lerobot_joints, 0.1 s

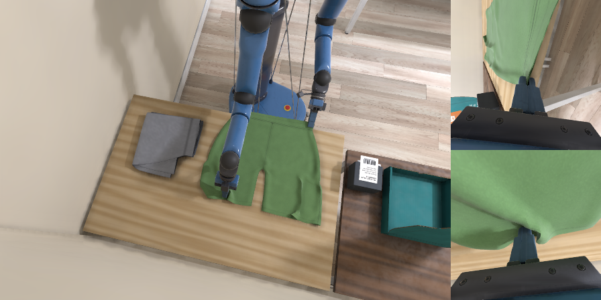R joints 43 14 92 0 -80 1, 467 -583 19, 31 -30 -90, 70 72 0, 0. L joints -38 -22 111 11 -30 78, 391 -53 13, 62 -60 -50, -36 35 -86, 3. Torso joints 632. Base. Camera 679 -681 1280, -29 15 -94, 51 86 -2
{"right_j1.pos": 43.4, "right_j2.pos": 13.7, "right_j3.pos": 91.7, "right_j4.pos": -0.4, "right_j5.pos": -80.1, "right_j6.pos": 0.8, "right_grip.pos": 0, "left_j1.pos": -37.9, "left_j2.pos": -21.6, "left_j3.pos": 111.2, "left_j4.pos": 10.5, "left_j5.pos": -30.5, "left_j6.pos": 77.8, "left_grip.pos": 3, "t1.pos": 631.9, "forward.pos": 0.0, "left.pos": 0.0, "turn_left.pos": 0.0}

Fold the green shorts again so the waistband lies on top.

{"right_j1.pos": 42.4, "right_j2.pos": 13.4, "right_j3.pos": 92.0, "right_j4.pos": -0.6, "right_j5.pos": -80.2, "right_j6.pos": 1.7, "right_grip.pos": 0, "left_j1.pos": -37.9, "left_j2.pos": -21.5, "left_j3.pos": 111.2, "left_j4.pos": 10.5, "left_j5.pos": -30.6, "left_j6.pos": 77.8, "left_grip.pos": 3, "t1.pos": 631.8, "forward.pos": -0.3, "left.pos": 0.0, "turn_left.pos": 0.0}
